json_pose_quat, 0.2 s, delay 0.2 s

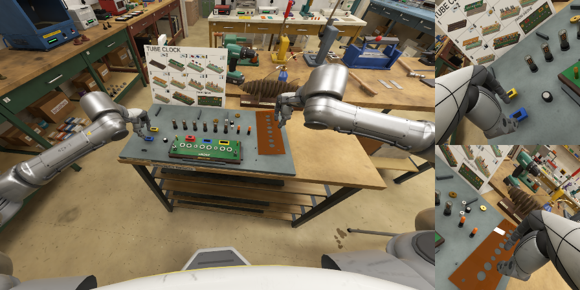R 565 -270 160, 0 0 -100, 100 -1 0, 13, tips 15 30 135, 16 71 135, 7 47 81, -11 43 72. L 630 272 74, 0 0 -100, -98 19 0, 18, tips 15 -27 134, 16 -75 136, 7 -47 80, -11 -43 71. Base. Head -4 50. Camera 132 -5 554, 64 -5 -77, -7 -100 0
{"right": {"position": [0.565, -0.270, 0.160], "rotation": [0.003, -0.710, -0.704, 0.000], "gripper": 0.013, "thumb": [0.015, 0.030, 0.135], "index": [0.016, 0.071, 0.135], "middle": [0.007, 0.047, 0.081], "ring": [-0.011, 0.043, 0.072]}, "left": {"position": [0.630, 0.272, 0.074], "rotation": [0.001, 0.638, -0.770, 0.001], "gripper": 0.018, "thumb": [0.015, -0.027, 0.134], "index": [0.016, -0.075, 0.136], "middle": [0.007, -0.047, 0.080], "ring": [-0.011, -0.043, 0.071]}, "base": [0.000, 0.000, 0.000], "head": [-0.071, 0.868]}

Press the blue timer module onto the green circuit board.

{"right": {"thumb": [0.015, 0.029, 0.134], "ring": [-0.011, 0.044, 0.072]}, "left": {"position": [0.631, 0.275, 0.068], "rotation": [-0.002, 0.639, -0.769, 0.000], "gripper": 0.017, "thumb": [0.015, -0.028, 0.135], "ring": [-0.011, -0.043, 0.072]}}
